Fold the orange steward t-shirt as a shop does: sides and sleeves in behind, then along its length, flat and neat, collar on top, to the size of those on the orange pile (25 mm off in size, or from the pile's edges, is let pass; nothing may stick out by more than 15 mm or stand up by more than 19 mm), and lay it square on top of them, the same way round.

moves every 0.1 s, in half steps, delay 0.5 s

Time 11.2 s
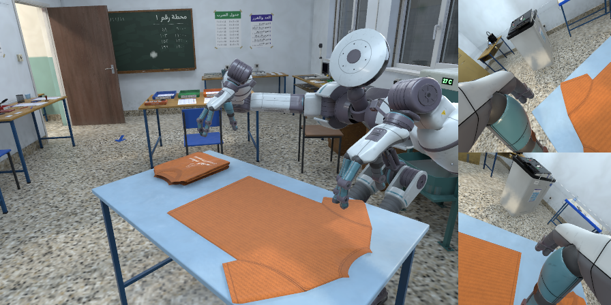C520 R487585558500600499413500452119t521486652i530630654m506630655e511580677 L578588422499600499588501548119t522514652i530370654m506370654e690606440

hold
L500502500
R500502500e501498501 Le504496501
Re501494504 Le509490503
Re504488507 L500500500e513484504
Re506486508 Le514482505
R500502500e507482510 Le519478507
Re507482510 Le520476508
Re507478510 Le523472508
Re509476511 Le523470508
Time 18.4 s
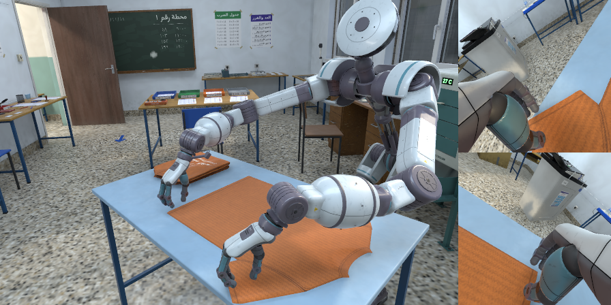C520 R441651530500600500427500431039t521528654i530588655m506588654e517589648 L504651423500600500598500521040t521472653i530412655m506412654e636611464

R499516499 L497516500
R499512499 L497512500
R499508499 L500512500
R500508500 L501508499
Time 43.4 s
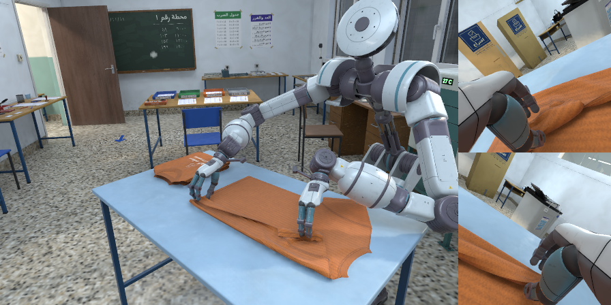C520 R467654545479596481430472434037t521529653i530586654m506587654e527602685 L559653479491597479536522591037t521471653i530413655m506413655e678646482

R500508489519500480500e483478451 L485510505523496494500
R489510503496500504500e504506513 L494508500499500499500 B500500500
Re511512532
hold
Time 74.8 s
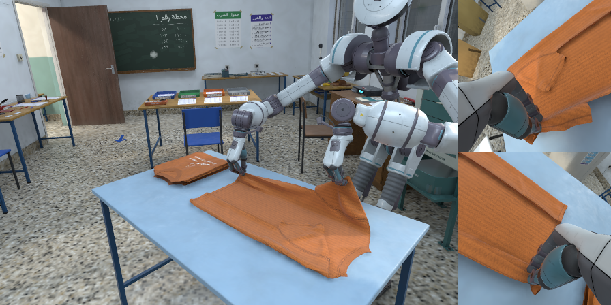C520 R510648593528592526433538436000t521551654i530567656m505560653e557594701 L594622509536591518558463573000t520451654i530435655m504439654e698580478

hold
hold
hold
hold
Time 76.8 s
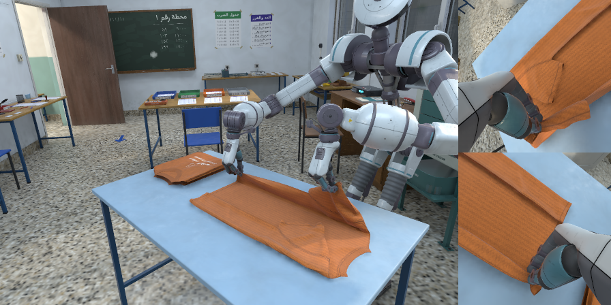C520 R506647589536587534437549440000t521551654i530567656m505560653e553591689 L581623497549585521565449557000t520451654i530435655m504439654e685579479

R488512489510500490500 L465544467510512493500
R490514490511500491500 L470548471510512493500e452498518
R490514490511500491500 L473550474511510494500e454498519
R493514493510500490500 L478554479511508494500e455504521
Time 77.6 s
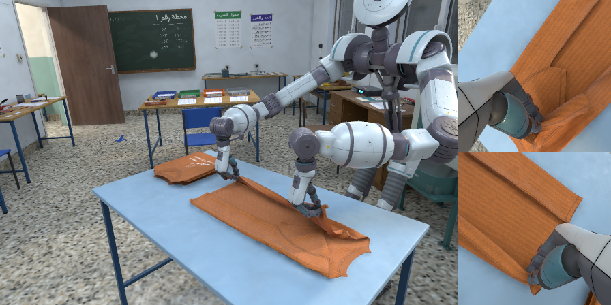C520 R501650585548575545445566449000t521551654i530567656m505560653e551587670 L567637483564573523565432534000t520450654i530435656m504439654e664579486

R500508497506498497500 L499530496503500497500
R500504500 L500518500501500499500
R501502499501500499500 L500510500
L500504500
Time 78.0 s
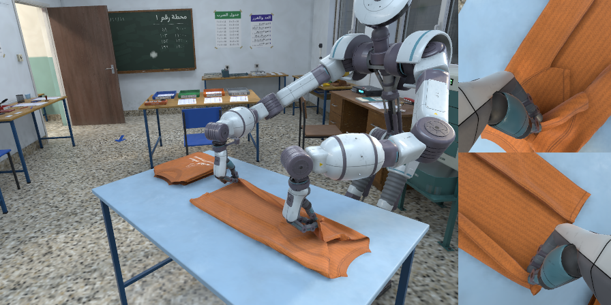C520 R500653584553569549450572453000t521551654i530567656m504560653e551585662 L564648480568568526563427526000t520450654i530435656m504439654e655582491

hold
hold
hold
hold
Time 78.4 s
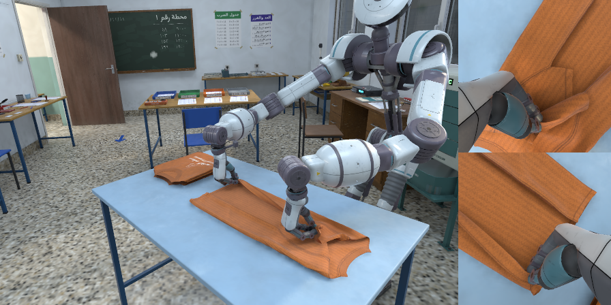C520 R500654584554567551451574454000t521551654i530567656m504560653e551585659 L563652480569567527562426525000t520450654i530435656m504439654e653583493

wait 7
R499500499 L499500499
R496500496 L497500497
R491500492 L494500494
R488502489 L491502492
R486502486 L490502490
R484502485 L487502490
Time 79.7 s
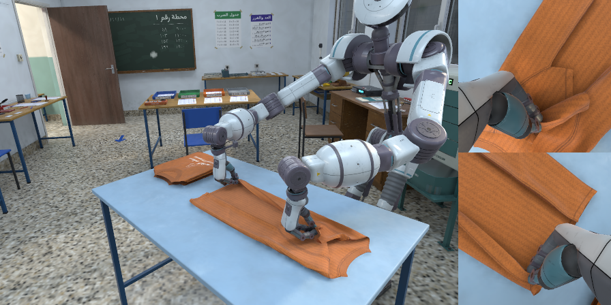C520 R500654584554567551451574454000t521551654i530567656m504560653e551585658 L563653480569567527562426525000t520450654i530435656m504439654e653583493

R484500485 L488502489
R484500485 L487500488
R486500486 L488500489
R486500486 L489500492
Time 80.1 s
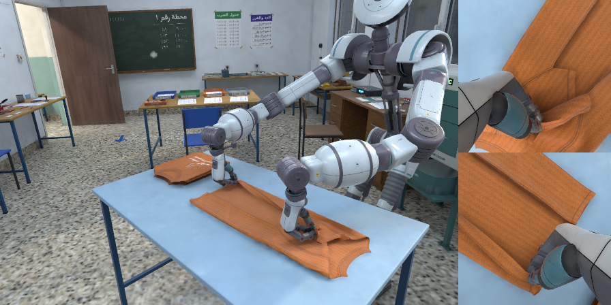C520 R498654582555566551452575454000t521551654i530567656m504560653e551583654 L562653478569567527562426525000t520450654i530435656m504439654e651582494

R489502492 L493502493
R496502493 L496502496
R497500497
hold
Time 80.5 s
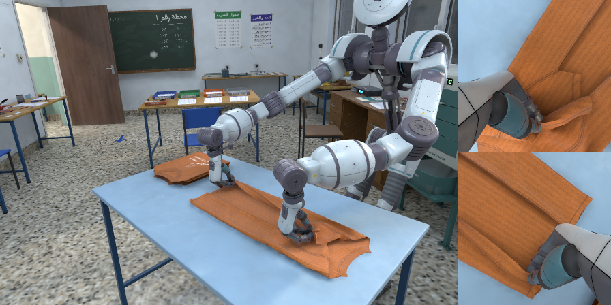C520 R496654579555566551452575454000t521551654i530567656m504560653e551580648 L559653476569567527562426525000t520450654i530435656m504439654e647581495

hold
hold
hold
hold
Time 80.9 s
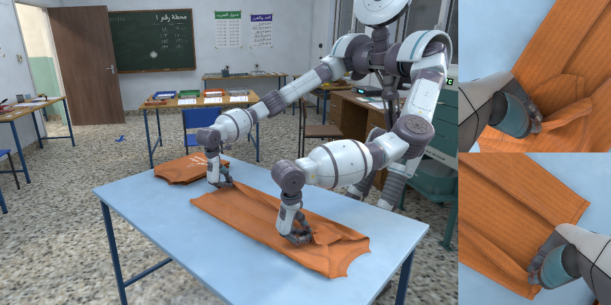C520 R494655577554567551452575454000t521551654i530567656m504560653e551579644 L558653475569567527562426525000t520450654i530435656m504439654e645580496

L499500499
L496500496
L491498495
L487498493
L486498492
L486500492
L487500490
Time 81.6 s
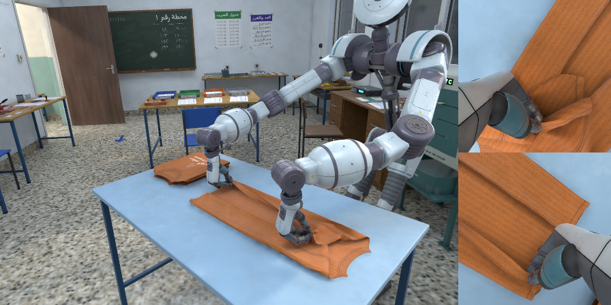C520 R494655577554567551451574454000t521551654i530567656m504560653e551579644 L558653475569567527562426525000t520450654i530435656m504439654e645580496

L487500493
L489498495
L493500496
hold
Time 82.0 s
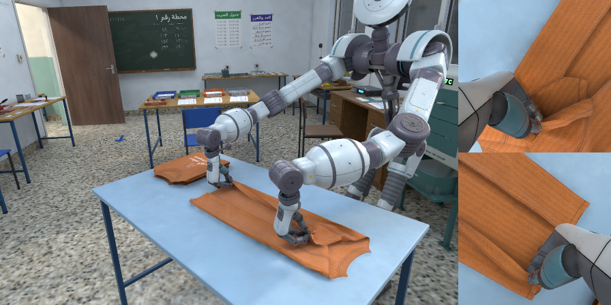C520 R494655577554567551451574454000t521551654i530567656m504560653e551579644 L556653474569567527562426525000t520450654i530435656m504439654e641578498

hold
hold
hold
hold
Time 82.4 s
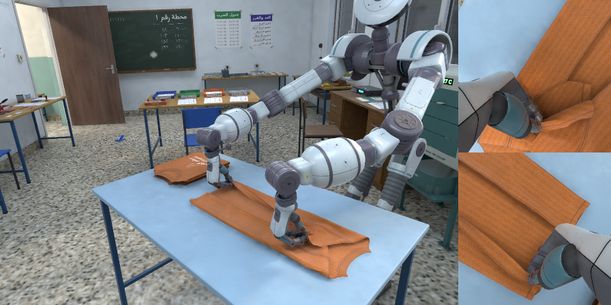C520 R494655577554567551452574454000t521551654i530567656m504560653e551579644 L553653472569567527562426525000t520450654i530435656m504439654e637577500

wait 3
R500500500499500501500t506541480 Lt506459480
R500500500497500503500t504530486i499478490m502496496 L500498500499500504500t505469486i499520491m502506496
R500498500494500506500t502506496i500499498m501509500 L499496499497500509500t502493495i499501497m501492499
R500498497493500507500t501487499i499512499m501516501 L499494499496500510500t502511499i501487499m501485500
R500496497490500510500t500482500i498516500m501518502 L497494497496500513500t501516500i504483500m501483501
R499496496490500510500t500481500i498513499m501514501 L499494499496500513500t500518501i503485500m501486502
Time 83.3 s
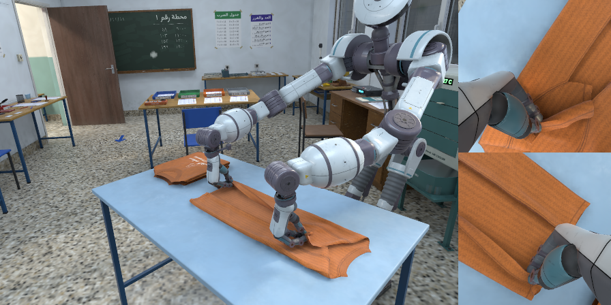C520 R494655577554567551451574454000t521551654i530567656m504560653e551579645 L553653472569567527562426525000t520450654i530435655m504439654e637577500

R497498500490500510500t500492500i499504499m500506500e494508541 L500496497496500513500t500508501i501495500m501494501
R500498497492500509500 L497496500495500511500t500501500
R499498499493500507500 L499496499496500510500
L499498501
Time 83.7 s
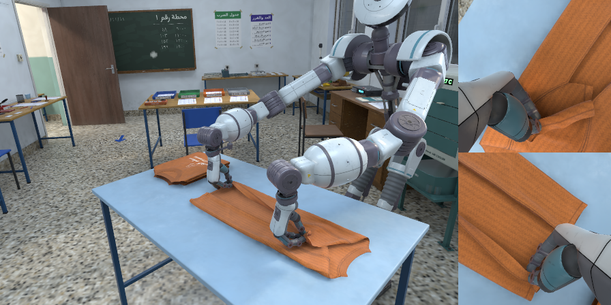C520 R494654577551571549448571451005t522547652i530573655m505572654e551582650 L553652472566571525566430526006t522454652i529428654m505428653e642578497

Rt500501500 L500500500500500503500i500501500
R500500500497500500500 L499500499
R500500500
R500500500500500500500
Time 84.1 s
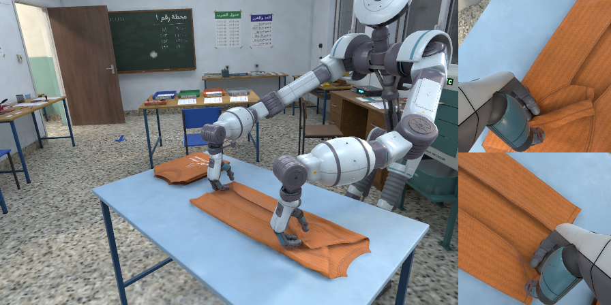C520 R493654576546577544444564447026t522534653i529581654m506581654e550583657 L552652471559577522572437529027t522466653i530419655m506419655e649580494

hold
R500500500
R501500501499500501500t500495500i501505500m500505500 Lt500504500i500496500m499496500
R501498501497500503500t500493500i501507500m500507500 L500500503500500503500t500507500i500492500m499493500
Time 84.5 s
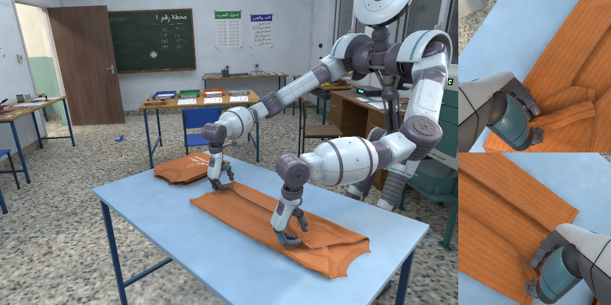C520 R493654576545579542443562446026t522535653i529581654m506581654e550584659 L552652471558579522573438529026t522465653i530419655m506419655e650581493

R501498504494500506500 L502498507497500509500i500493500e525502485
R501496504490500510500 L503496511495502514500
R504494507485500516500 L504494513492502520500
R506492508481500520500 L506496517491502527500
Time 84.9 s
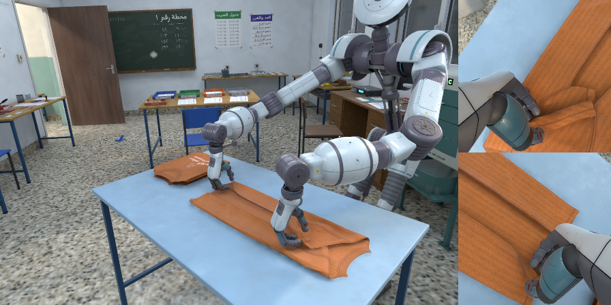C520 R493654576545579543443562446027t522534653i530582654m506582654e550584659 L552651471558579522573438529027t522466653i530419655m506418655e650581493

R506494511476500525500 L507496521488504533500
R507494513474500527500 L508496524488504536500
R507496513472500526500 L509496522488504536500
R507498513472500526500 L509496522489504537500
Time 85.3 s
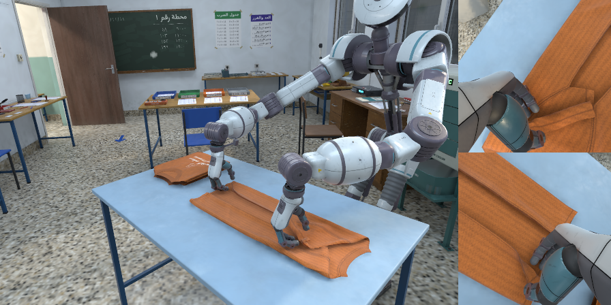C520 R493654576541583539440556443039t522529653i530588654m506588654e551586666 L552651473552583520577444529039t521472653i530412655m505412655e657582490

R507500513472500526500 L509500522488504536500
R507500513472500529500 L510500521488504536500
R506502514474500527500 L512502520488504536500
R504504513476500525500 L512504520489504534500
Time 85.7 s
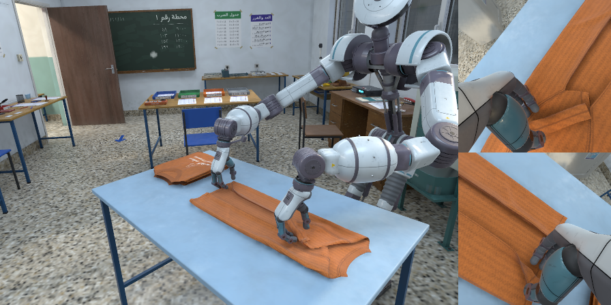C520 R493652578523595522431532435039t522529653i530588654m506588654e554592684 L552650477530595510590468531040t521472653i530412655m505412655e674587486

R503506511479500522500e528518557 L510508518492504531500
R503510511481500520500 L509512517493504527500
R504512510482500519500 L509514514493504524500e547512506
R503510508485500513500 L507510510495502520500
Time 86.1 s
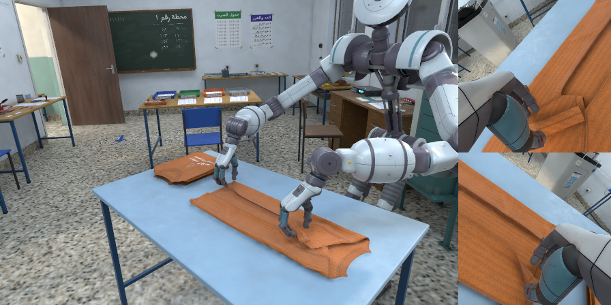C520 R494652579506600506428508431039t522529653i530588654m506588654e560598700 L553650480509600502595491530040t521472653i530412655m505412655e691591485

R501506504490500510500 L506508508495502514500
R501508504494500506500 L506510506497502509500
R500506500496500504500 L499506501
R494502497 L494502497
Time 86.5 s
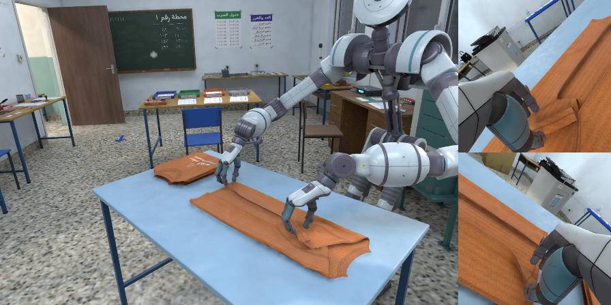C520 R494653581491599492428488432039t522529653i530588654m506588654e566602710 L554652484488599496595513528040t521472653i530412655m505412655e702594486

R489502492 L486500497
R483502486 L479500496
R478502482 L473502496
R478500479 L472502495
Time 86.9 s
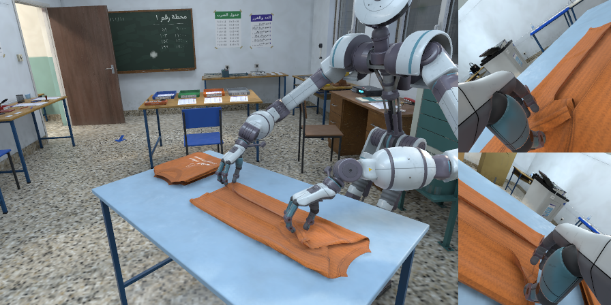C520 R494654582484598485429479433039t522529653i530588654m506588654e569604713 L555653485479598494594522526040t521472653i530412655m505412655e706596487

R478502482 L472502495
R481500482 L473500493
R481500482 L474502498
R481500482 L474500495
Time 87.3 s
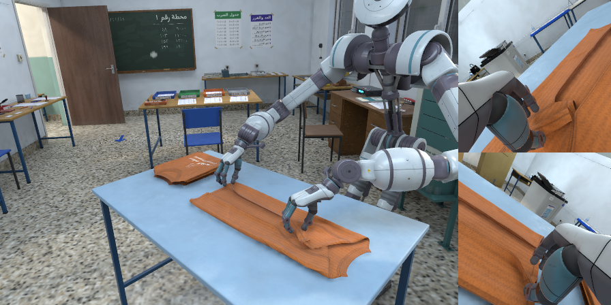C520 R491654580484597485429478433039t522529653i530588654m506588654e568604710 L551653484479598494594522526040t521472653i530412655m505412655e703596487

R481502485 L474498495
R481500485 L474500495
R483500483 L477500495
R484498485501500499500 L477498495
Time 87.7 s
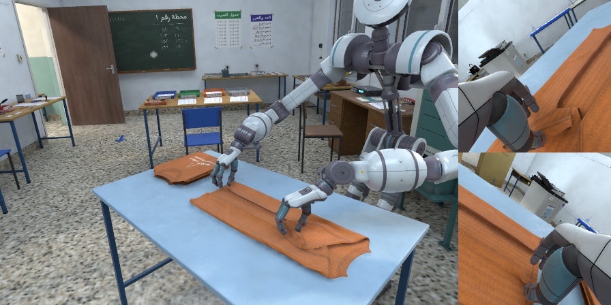C520 R488655576484598485429478433039t522529653i530588654m506588654e566604705 L546653484479598494594522526040t521472653i530412655m505412655e697597488

R484494485 L477492495500500497500
R484488485503500497500 L477488495501500496500
R486484486503500497500 L479482493501500496500
R487480488504500496500 L480480495501500496500
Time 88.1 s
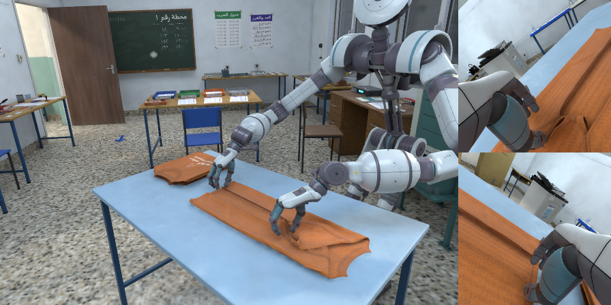C520 R484655573484598485429478433039t522529653i530588654m506588654e564603701 L541654483479598494594522526040t521472653i530412655m505412655e692598489

R488478489 L484482499501500496500
R490484493503500497500 L489486497
R496494499 L494494497
R499496499
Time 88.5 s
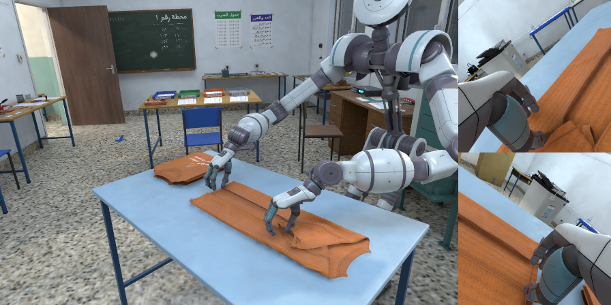C520 R481653570486598486429480433039t522529653i530588654m506588654e562602696 L536652482481598495595520526040t521472653i530412655m505412655e687597489

hold
hold
hold
R500500503 L500500503501500499500
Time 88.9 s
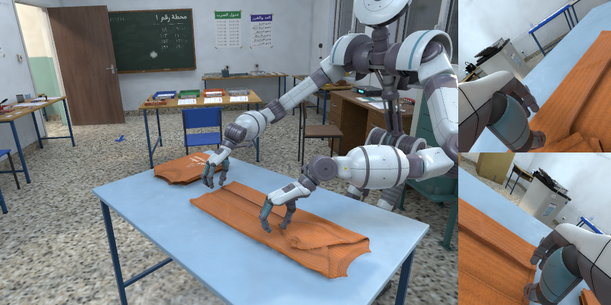C520 R479650568488599488428483432039t522529653i530588654m506588654e560600693 L534649481483598495595518526040t521472653i530412655m505412655e684595489

R500500508 L499500507 B502500502
R503500517500502500500e499496518 L496500513 B504500504
R503500525 L495500520500502500500 B506500507
R503502534500504500500 L492502526500504500500e494500500 B507500509
R506500539500504500500 L492500531500506500500e494498500 B509500511
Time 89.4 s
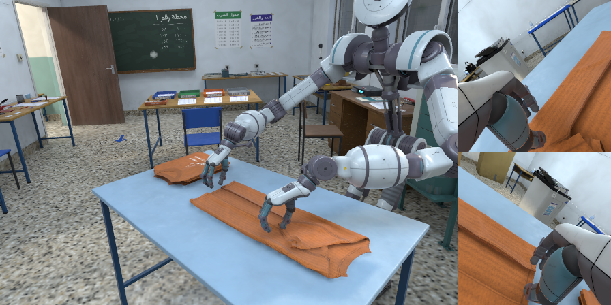C520 R479650568488599488428483432039t522529653i530588654m506588654e560600694 L533648481483598495595517526040t521472653i530412655m505412655e683595489

R508500547500506500500 L492500537500506500500e493502504 B511500512
R507500554500506500500 L491500544500506500500e493506507 B513500514
R508502561501506499500 L488502550500506500500 B514500516
R510502565501506499500 L487502551500506500500 B515500518
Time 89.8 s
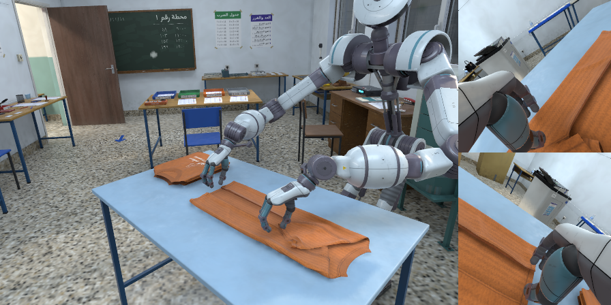C520 R479650569488599488429483432039t522529653i530588654m506588654e557599695 L533648481484599496595517526040t521472653i530412655m505412655e683596488

R511502569500508500500 L488500555500508500500 B516501519
R511500572500508500500 L488500558500508500500 B516501520
R511500575500508500500 L487500560500508500500 B517501520
R513500576501508499500 L486502561500508500500 B517500520
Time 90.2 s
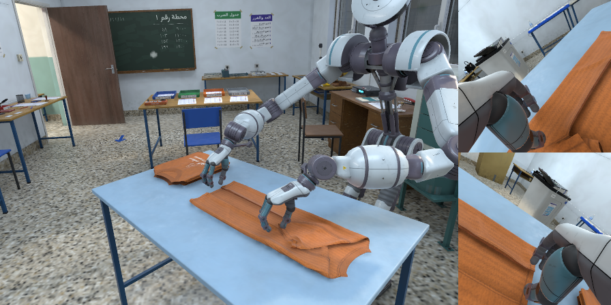C520 R479650569487599488428483432039t522529653i530588654m506588654e553599698 L533648481483598495595517526040t521472653i530412655m505412655e683597487

R511502578501508499500 L486500564500508500500 B518500520
R510502576500508500500 L487502562501508499500 B518500521
R511500575500508500500e514476569 L487500560501508499500e486506506 B518500521
R513500570500508500500 L487500557500508500500e486504506 B517500520
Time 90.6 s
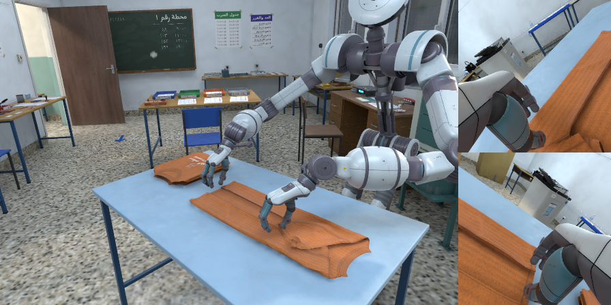C520 R479650568487598488429483432039t522529653i530588654m506588654e548598700 L534648481483598495595517526040t521472653i530412655m505412655e684599485

R513500568501506499500 L488500555500508500500 B516500518
R510500565501506499500 L490500554500508500500 B515501517
R508498561500506500500 L491500547500506500500 B513501516
R510500554500506500500 L491502541500506500500 B512500515
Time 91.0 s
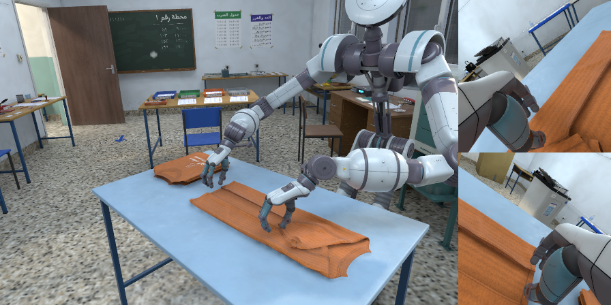C520 R478650568487598488428483432039t522529653i530588654m506588654e541595702 L533648481484599495595517526040t521472653i530412655m505412655e683601484

R508500547500506500500 L492500537 B511500513
R505498541 L492498534500504500500 B510500511
R503504534501502499500 L493500527500504500500 B508500509
R503500525501502499500 L496500518 B506500507
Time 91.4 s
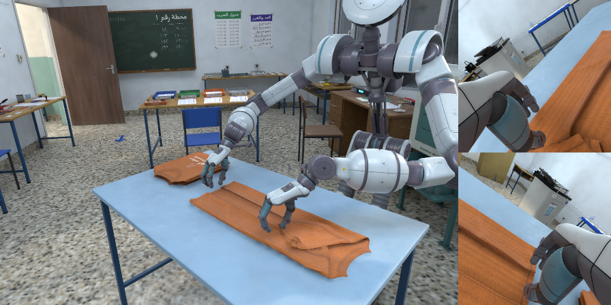C520 R479650568487599488429483432039t522529653i530588654m506588654e535590703 L534648481484598495595517526040t521472653i530412655m505412655e684603482

R505500515 L497498511 B503500504
R503498508500502500500 L499498507
R500498503
hold
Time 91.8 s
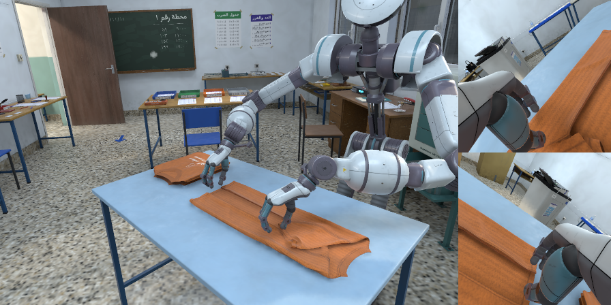C520 R478650567487599488429483432039t522529653i530588654m506588654e531586704 L534648480483598495595517526040t521472653i530412655m505412655e683605482

hold
hold
R500500500t500496500i500503500m500503500 L499500501t500503500i500498500m500498500
R501498501500498500500 L496498504500502500500i500497500m500497500
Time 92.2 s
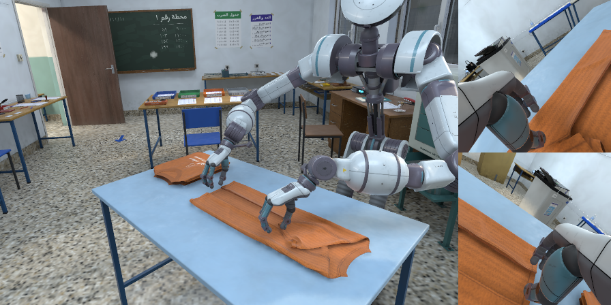C520 R479650568488599489428483432039t522529653i530588654m506588654e531585704 L534648481483598495595517527040t521472653i530412655m505412655e683605482

R503496503500494500500 L490496510500504500500t500503500
R504496504501490499500 L483494514501506499500
R504496504501486499500 L475492523500510497500
R506494506501482499500 L468490530500514497500
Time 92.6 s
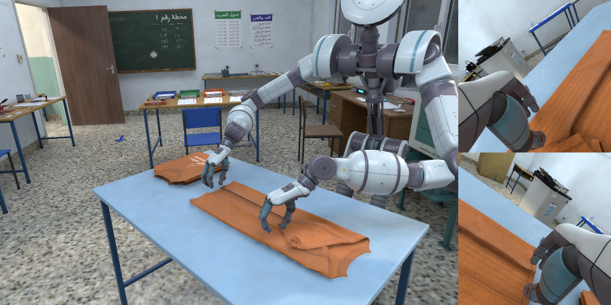C520 R479650568488599489428483432041t522528653i530589654m506589654e531585704 L534648481483598495595517527040t521472653i530411655m505412655e683605482

R509494508503478497500 L460490539500516497500
R513492510503474497500 L453486543501518496500
R514492511504470499500 L444484552501522496500
R514492511504468496500 L442486555501524496500
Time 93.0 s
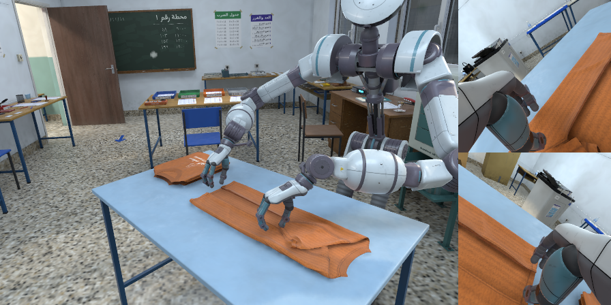C520 R480649568489599489433484428046t521525653i530591654m505591654e530583705 L531647484484599496596517523046t521475653i530409655m505409655e680604481

R514494511504466496500 L439490561501526496500e429478504
R514494511504466496500 L440490559501526496500
R516494512504464496500 L439492558501524496500
R516494512504464496500 L440494559501524496500
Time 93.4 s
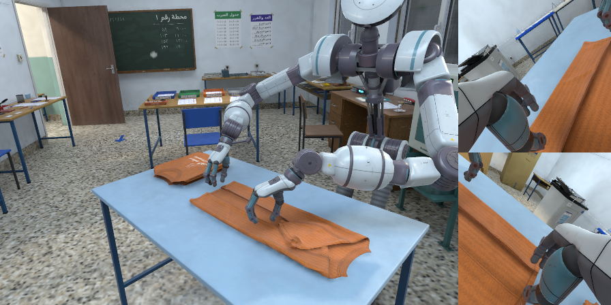C520 R482648570491599489446486417046t521525653i530591654m506591654e527576708 L522645492486599498599514510046t521475653i530409655m505409655e669602482

R514496511503466497500 L439494561501524496500
R516498510504466496500 L440496559501526496500
R517500508504464496500 L440498559500524497500
R516498507504462499500 L439500558500524497500
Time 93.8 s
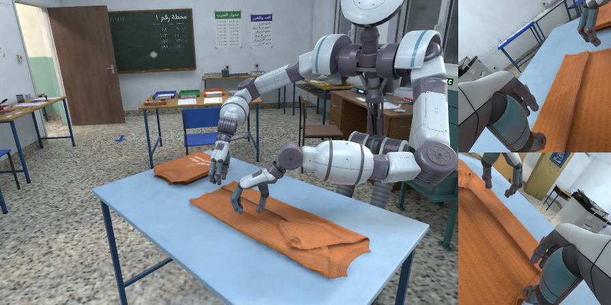C520 R486646572496600491470490405046t521525653i530591654m506591654e525568709 L508643506490600500599510491046t521475653i530409655m505409655e655598484

R517502508504462499500 L440504559500524497500e423478537
R519502510504460499500 L440506559499524499500e423476540
R516502510503460500500 L442508561499524499500
R517504508503460500500 L440510562499524499500
